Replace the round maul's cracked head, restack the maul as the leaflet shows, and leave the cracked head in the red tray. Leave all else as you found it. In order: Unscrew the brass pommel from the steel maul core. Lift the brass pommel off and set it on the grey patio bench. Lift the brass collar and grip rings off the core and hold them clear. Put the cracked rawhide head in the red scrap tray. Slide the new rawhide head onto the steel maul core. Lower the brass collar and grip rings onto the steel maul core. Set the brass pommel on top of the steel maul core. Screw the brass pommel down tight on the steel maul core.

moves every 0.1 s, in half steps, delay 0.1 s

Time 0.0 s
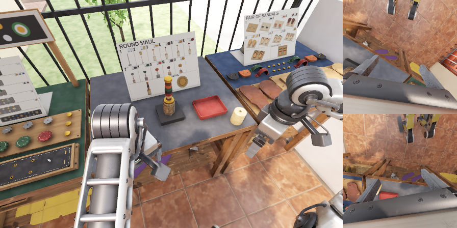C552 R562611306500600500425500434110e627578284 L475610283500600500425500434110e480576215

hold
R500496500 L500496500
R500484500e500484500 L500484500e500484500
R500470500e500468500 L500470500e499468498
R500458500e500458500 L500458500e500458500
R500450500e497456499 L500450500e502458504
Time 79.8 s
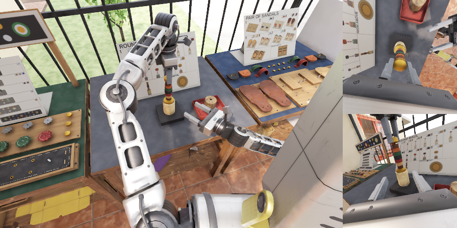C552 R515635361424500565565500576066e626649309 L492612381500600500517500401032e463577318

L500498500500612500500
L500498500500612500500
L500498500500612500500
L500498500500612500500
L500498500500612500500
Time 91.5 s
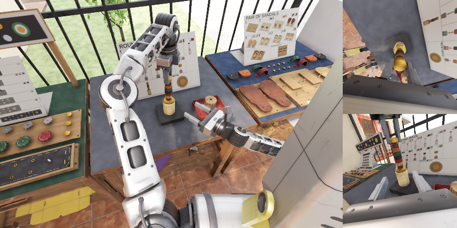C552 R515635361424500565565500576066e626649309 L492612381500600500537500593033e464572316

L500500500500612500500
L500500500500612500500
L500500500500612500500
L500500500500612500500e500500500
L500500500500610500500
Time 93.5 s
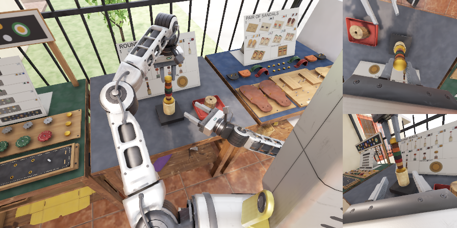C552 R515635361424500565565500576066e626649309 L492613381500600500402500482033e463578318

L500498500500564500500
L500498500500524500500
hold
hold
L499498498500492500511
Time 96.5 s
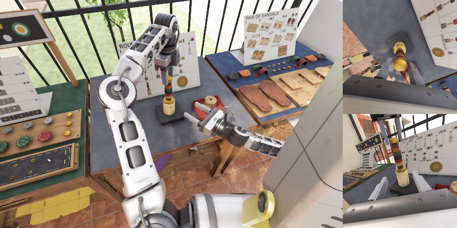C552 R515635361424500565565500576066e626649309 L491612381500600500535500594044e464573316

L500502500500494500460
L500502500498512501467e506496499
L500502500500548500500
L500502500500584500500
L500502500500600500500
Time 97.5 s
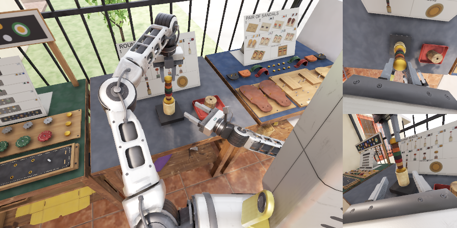C552 R515635361424500565565500576066e626649309 L492613381500600500600500509033e463574317

L500500500500602500500
L500500500500602500500
L500500500500602500500e499500498
L500500500500602500500
L500500500500604500500
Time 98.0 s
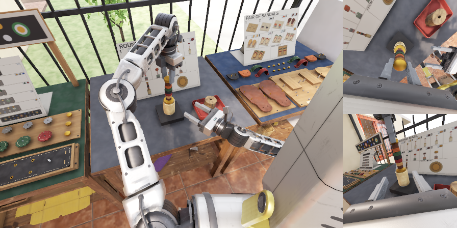C552 R515635361424500565565500576066e626649309 L492613381500600500565500424033e463576317

L500500500500604500500
L500500500500602500500
L500500500500602500500
L500500500500602500500
L500500500500604500500
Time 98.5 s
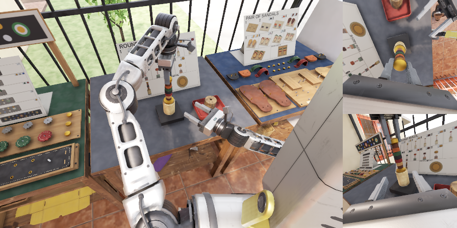C552 R515635361424500565565500576066e626649309 L492613381500600500475500403033e463578318

L500500500500604500500
L500500500500604500500
L500500500500604500500
L500500500500598500500
L500500500500562500500
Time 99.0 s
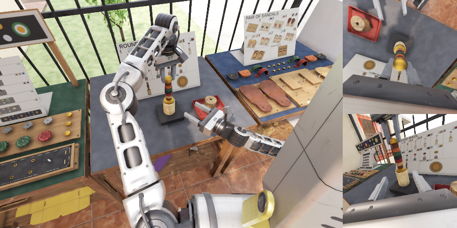C552 R515635361424500565565500576066e626649309 L492613381500600500411500455033e463579319

L499500498500526500500
hold
hold
L500500500500524500500
L500500500500542500500
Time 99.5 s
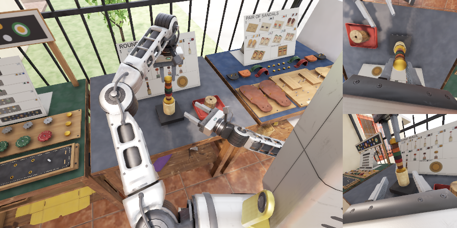C552 R515635361424500565565500576066e626649309 L492613381500600500401500483033e462580319

L500500500500532500500
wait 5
L500502500
hold
hold
L500502500500502500523
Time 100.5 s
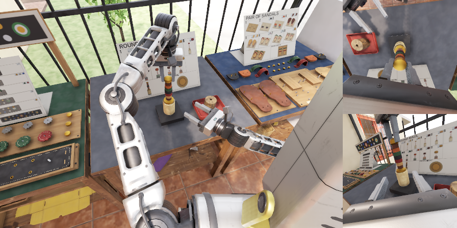C552 R515635361424500565565500576066e626649309 L492613381500600500400500500033e462580319

hold
hold
hold
L500494500
L500482500
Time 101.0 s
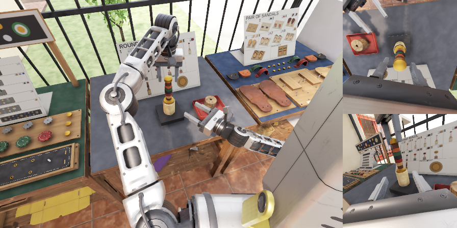C552 R515635361424500565565500576066e626649309 L492613381500600500400500501056e462580319

L499464498
L499446498
L494440489500500500505
L487444475e496468484
L473458455500500500509e462468468
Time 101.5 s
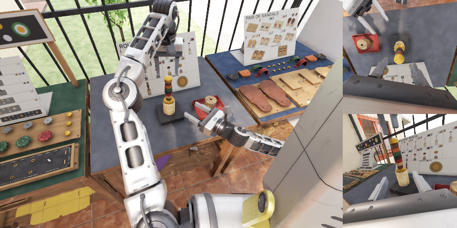C552 R515635361424500565565500576066e626649309 L491601379500600500400500501061e466575318

L463472436e431468449
L460484426500500500508e423474442
L461488428e432478442
L469492444e451486452
L480494463e469492469
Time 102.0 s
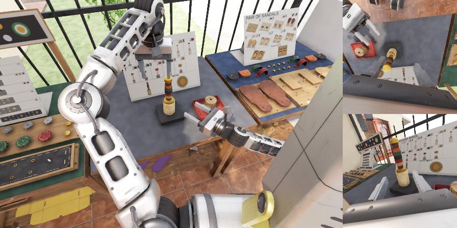C552 R515635361424500564564500576066e626649309 L481595362500600501400500501077e450568305

L489498479
hold
L499500498498500501503
hold
hold
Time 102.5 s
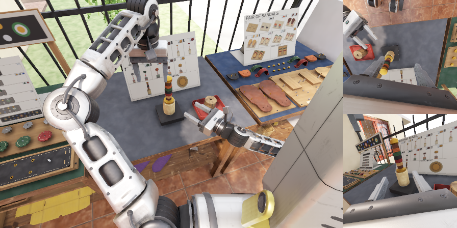C552 R515635361424500565565500576066e626649309 L479594358500600500400500501081e445567301

hold
hold
hold
hold
hold
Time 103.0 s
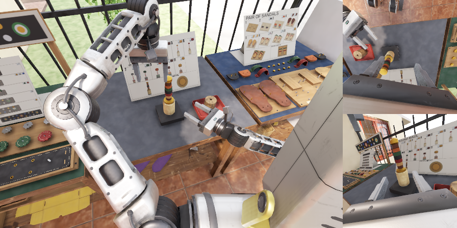C552 R515635361424500565565500576066e626649309 L479594358500600500400500501080e446567301

hold
hold
hold
hold
hold
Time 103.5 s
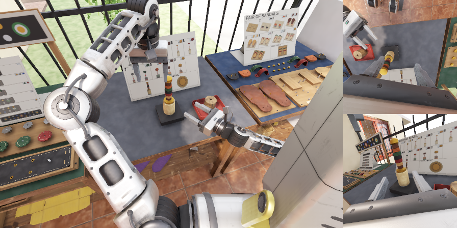C552 R515635361424500565565500576066e626649309 L479594358500600500400500501080e446567301

done
